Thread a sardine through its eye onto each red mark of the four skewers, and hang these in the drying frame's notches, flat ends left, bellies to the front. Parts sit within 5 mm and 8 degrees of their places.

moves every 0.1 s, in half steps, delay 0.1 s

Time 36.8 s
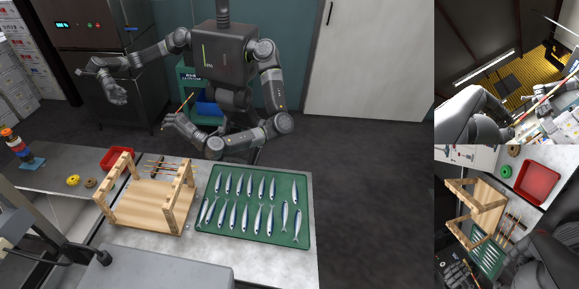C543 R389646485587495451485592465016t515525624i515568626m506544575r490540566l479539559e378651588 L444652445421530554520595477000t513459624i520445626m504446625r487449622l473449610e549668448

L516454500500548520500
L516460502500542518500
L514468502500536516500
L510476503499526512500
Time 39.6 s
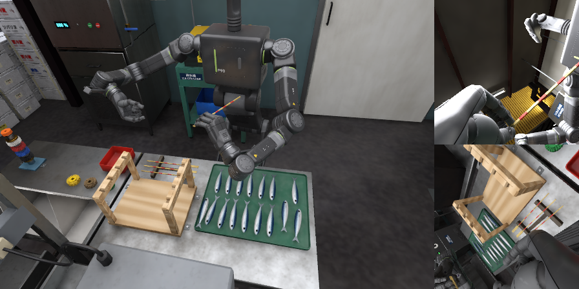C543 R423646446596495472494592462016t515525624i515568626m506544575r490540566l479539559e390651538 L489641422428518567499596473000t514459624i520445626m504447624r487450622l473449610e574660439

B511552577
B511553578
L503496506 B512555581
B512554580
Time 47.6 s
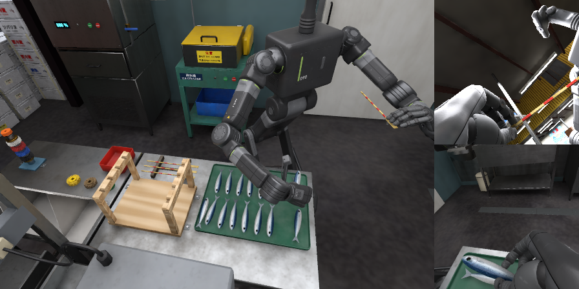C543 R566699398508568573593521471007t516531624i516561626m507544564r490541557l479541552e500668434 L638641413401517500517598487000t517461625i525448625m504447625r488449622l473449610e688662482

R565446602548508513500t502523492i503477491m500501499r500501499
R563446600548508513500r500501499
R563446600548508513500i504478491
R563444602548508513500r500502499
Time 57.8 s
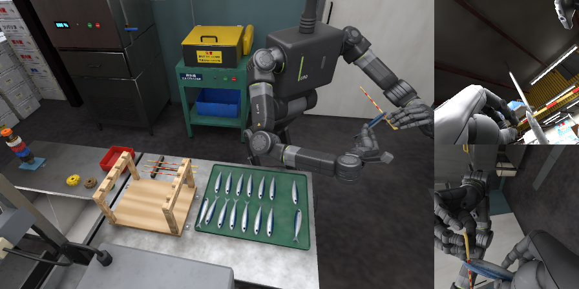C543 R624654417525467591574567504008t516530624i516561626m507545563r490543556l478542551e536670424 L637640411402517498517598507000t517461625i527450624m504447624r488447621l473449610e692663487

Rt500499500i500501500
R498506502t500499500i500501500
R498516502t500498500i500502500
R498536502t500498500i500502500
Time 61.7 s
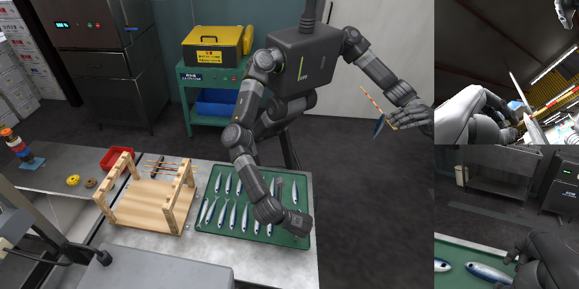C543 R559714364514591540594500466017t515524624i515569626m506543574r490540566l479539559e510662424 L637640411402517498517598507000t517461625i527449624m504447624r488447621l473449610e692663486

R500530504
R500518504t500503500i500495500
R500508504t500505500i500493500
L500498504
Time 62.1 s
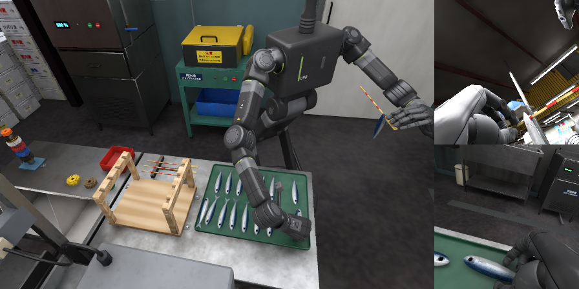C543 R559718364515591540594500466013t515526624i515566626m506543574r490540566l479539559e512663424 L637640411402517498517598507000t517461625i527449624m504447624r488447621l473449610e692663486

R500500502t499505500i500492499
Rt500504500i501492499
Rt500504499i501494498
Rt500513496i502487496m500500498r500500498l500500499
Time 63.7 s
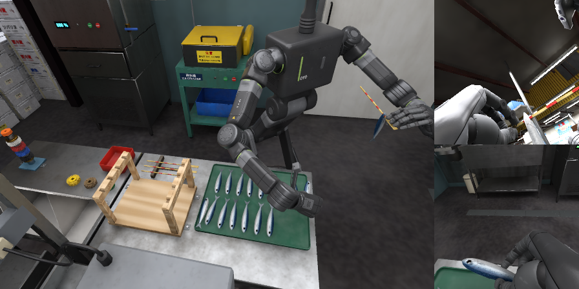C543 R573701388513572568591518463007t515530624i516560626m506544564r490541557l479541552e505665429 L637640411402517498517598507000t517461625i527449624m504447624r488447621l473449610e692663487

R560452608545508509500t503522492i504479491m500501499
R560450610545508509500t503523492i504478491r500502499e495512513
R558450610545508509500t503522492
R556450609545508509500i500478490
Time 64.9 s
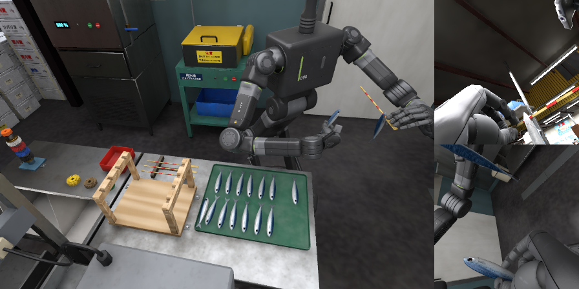C543 R607669454520492598579561489007t516531624i516560625m506545563r490543556l478542551e507677439 L637640412402517498517598507000t517461625i527449624m504447624r488447621l473449610e691663486

R543446598541506510500
R541448580535504508500t502522492
R540450552527504507500
R537456526517502504500
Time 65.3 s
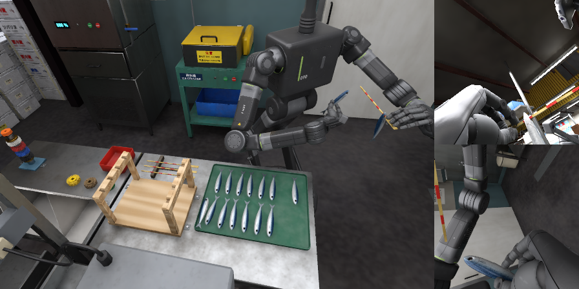C543 R616658469524469592575566503007t516531624i515560625m506545563r490543556l478542551e513682442 L637640412402517498517598507000t517461625i527449624m504447624r488447621l473449610e691663486

R531462507t501519494i503481493 Lt503468485i492513493
R526470495502500500500t501512497i502488496
R517480492t501509497i502490497 Lt503469485i495513494
R512486495 Lt502471485i502510496r500501500
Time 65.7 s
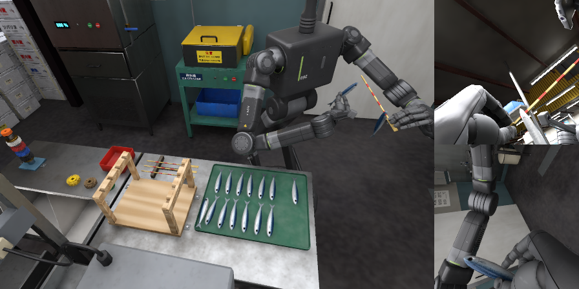C543 R622652469524466591574567505008t516530624i516561626m506545563r490543556l478542551e519682439 L637640411402517498517598507000t517457624i517445625m504447624r489451620l473449610e691663486

hold
Rt500511497 Li500516494
Lt499475487
hold
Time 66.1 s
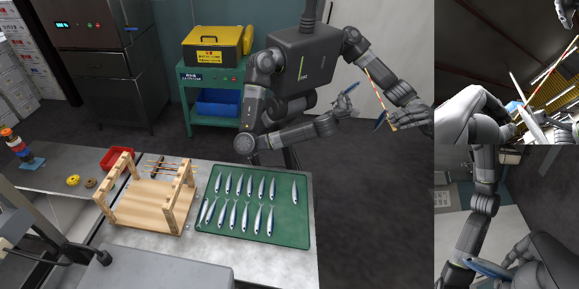C543 R622651469524466591574567505008t516530624i516561626m506545563r490543556l478542551e520682438 L637640412402517498517598507000t519455623i520442627m504446625r488450621l473449610e691663486

hold
Lt497476487i500519492m501506497r500502499
hold
R496498500
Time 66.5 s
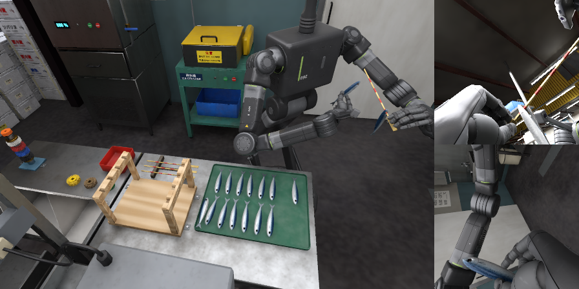C543 R622651469524466591574567505008t516530624i516561626m506545563r490543556l478542551e520682438 L637640412402517498517598507000t519455623i521442626m505446625r488450621l473449610e691663486

hold
Lt496476487
hold
hold
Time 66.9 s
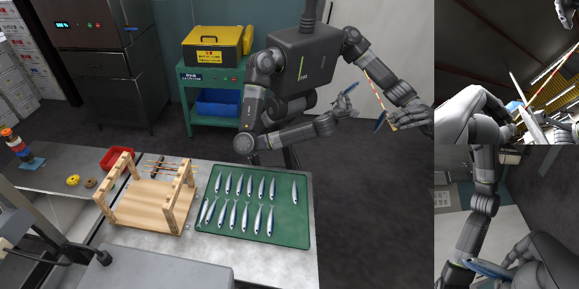C543 R622651468524466591574567505008t516530624i516561626m506545563r490543556l478542551e520682438 L637640412402517498517598507000t519456623i521442626m505446625r488450621l473449610e691663486

hold
R499498506 Lt495476488i499519492
R497496512
R498494516
R498494514
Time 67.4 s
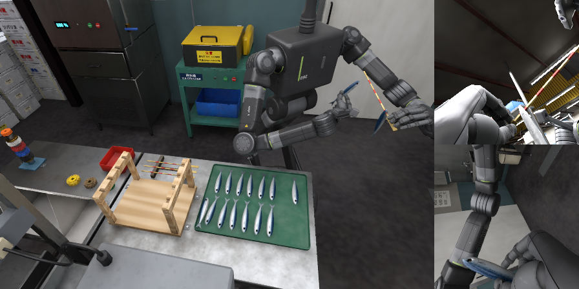C543 R622651470525466591574567505008t516530624i516561626m506545563r490543556l478542551e520682438 L637640412402517498517598507000t518456623i521443626m505446625r488450621l473449610e691663486

hold
R498498504 Lt494476488
hold
hold
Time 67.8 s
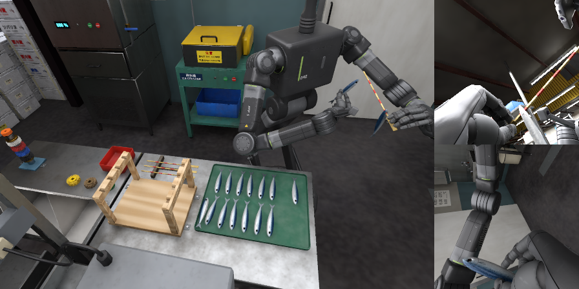C543 R622650471524466591574567505008t516530624i516561626m506545563r490543556l478542551e519682438 L637640412402517498517598507000t518456623i521443626m505446625r488449621l473449610e691663486

hold
hold
R500498502500500502500 L498498502496500500500t493476488
R500498500 L500498502492500499500
R500498498500500502500 L500500502490502499500
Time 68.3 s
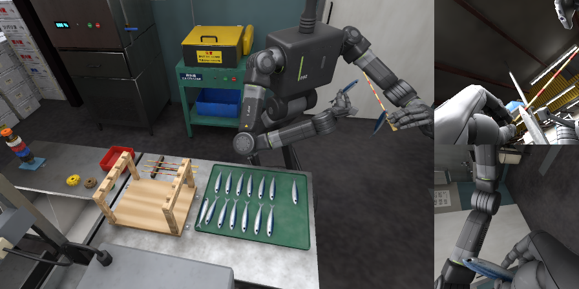C543 R622650471525466591574567505008t516530624i516561626m506545563r490543556l478542551e520682438 L637640412401517498517598506000t517456624i521443626m505446625r488449621l473449610e691663486

R500498498500500502500 L500500502488502499500
R500498498500500502500 L498500502484502500500
R500500496500500502500 L500500502482502500500
R500500496500500504500 L500500500482504500500t492476488
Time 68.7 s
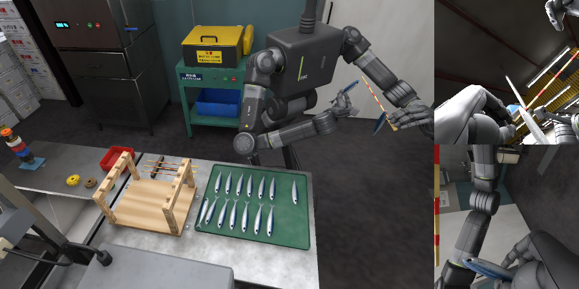C543 R622650470525466591573568505008t516530624i516561626m506545563r490543556l478542551e520681438 L637640411402517497517598496000t517456624i521443626m505446625r488449621l473449610e689662484

R500498496 L500500500482504498500
R500498498502498502500 L498500500482504498500
R498498498502498502500 L500500502486502500500
R500498500500500502500 L500500502488502499500
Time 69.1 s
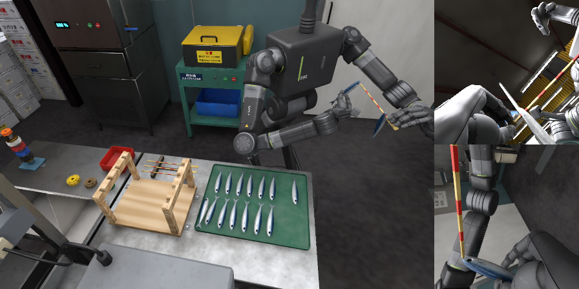C543 R622651469525466590572570506008t516530624i516561626m506545563r490543556l478542551e520681437 L637641411402517497517597484000t516457624i521443626m505446625r488449621l473449610e687661480

R500498500 L500498504492502499500
R500500500500500502500 L498498502494500499500
hold
Rt502511497i501490497 L500498502498500500500
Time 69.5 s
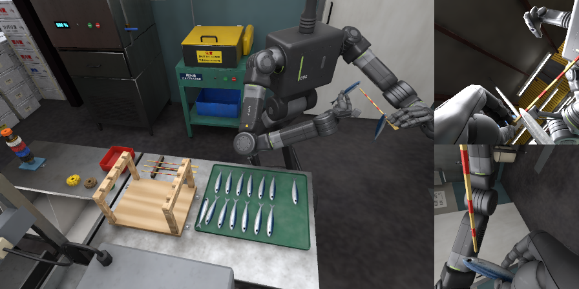C543 R622651468526466590571571507008t516530624i516561626m506545563r490543556l478542551e520681437 L637641411402518497518596478000t516457624i521443626m505446625r488449621l473449610e686660479

Lt493476488
hold
hold
R500504500496500498500
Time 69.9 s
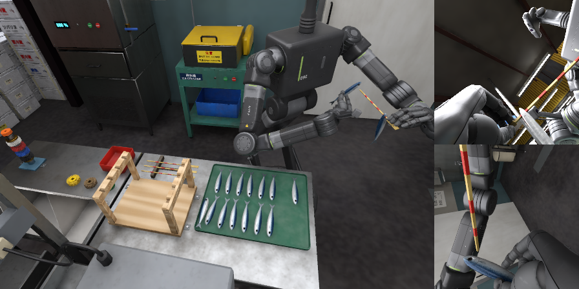C543 R622651468526466590570571507008t517530624i516561626m506545563r490543556l478542551e520681437 L638641411402517497517596478000t515457624i521443626m505446625r488448621l473449610e686660479

R502510496492502497500
R503512492492502497500
R503512492492502497500
R504510496492500499500
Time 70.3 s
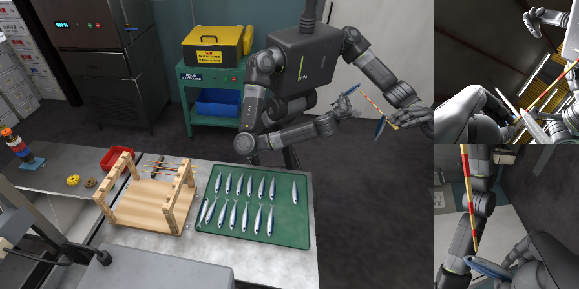C543 R623653467526469592572570503008t517530624i516561626m506545563r490543556l478542551e520681436 L638641411402517497518596478000t515457624i521444626m505446625r488448621l473449610e686660479

R504508498494500499500
R501502494
R501500490
R499498488
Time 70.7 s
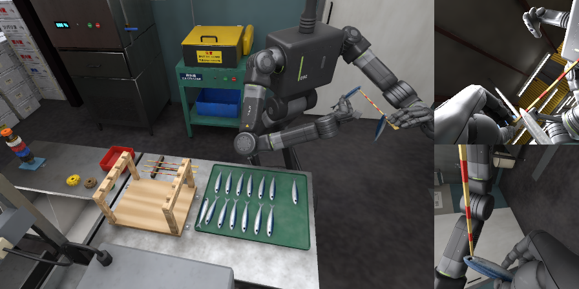C543 R623655466526472593572569501008t517530624i516561626m506545563r490543556l478542551e520680436 L638641411402517497517596478000t515457624i521444626m505446625r488448621l473449610e686660479

R499498488t500511498
R499498492
hold
hold
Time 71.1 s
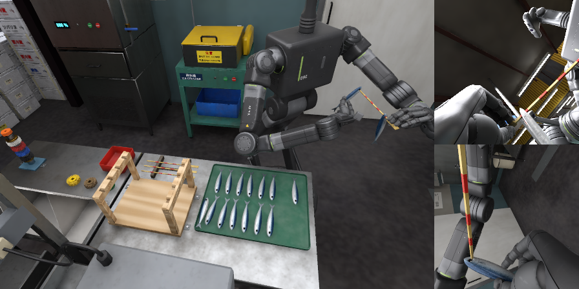C543 R623655463526472593572569500008t516530625i516561626m506545563r490543556l478542551e520680435 L638641411402517497518596478000t515457624i521444626m505446625r488448621l473449610e686660479

hold
R499498510 Lt494477488m500507496
R500498516
R498498518
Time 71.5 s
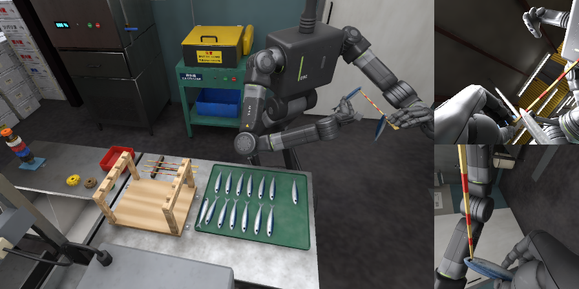C543 R623655464526472593572569501008t516530625i516561626m506545563r490543556l478542551e520680436 L638641411402517497518596478000t514458624i521444626m504446625r488448621l473449610e686660479

R498498518
hold
hold
hold
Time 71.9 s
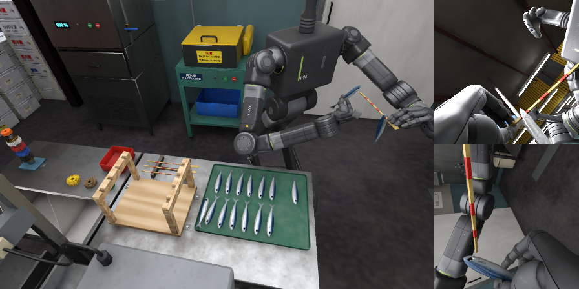C543 R623655467526472592572569500008t516530625i516561626m506545563r490543556l478542551e520680436 L638641411402517497518596478000t514458624i521444626m504446625r488448622l473449610e686660479

R502504500
R502508498
R502510498
R502510498 Lt496476489
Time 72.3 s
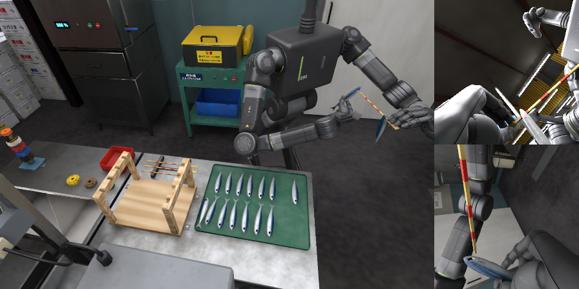C543 R624656466526472592572569500008t516530625i516561626m506545563r490543556l478542551e520681437 L638641411402517497518596478000t514458624i521444626m504446625r488448622l473449610e686660479

R502508500
R502504498
R501500494
R501498490
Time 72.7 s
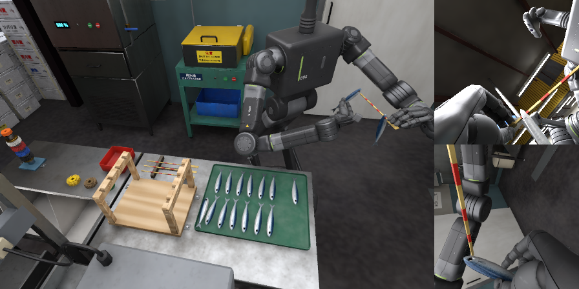C543 R624658465526472592572569501008t516530625i516561626m506545563r490543556l478542551e521681437 L638641411402517497518596478000t514458624i521445626m504446625r488448622l473449610e686660479

R501498488
R499496488t500511497
hold
R500498498 Lt497476489
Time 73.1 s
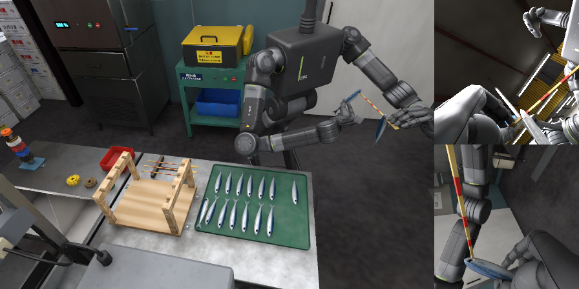C543 R624657462526472593572569501008t516530625i515561626m506545563r490543556l478542551e521681436 L638641411402517497518596478000t514458624i521445626m504446625r488448622l473449610e686660479

hold
hold
hold
R499498508
R498500516
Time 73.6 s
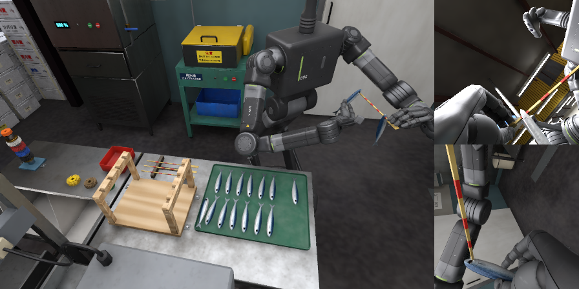C543 R624657463526472593572569500008t516530625i515561626m506545563r490543556l478542551e521681436 L638641411402517497518596478000t514458624i521445626m504446625r488448622l473449610e686660479

R498500520
R498500518
R499498512 Lt498476489
hold
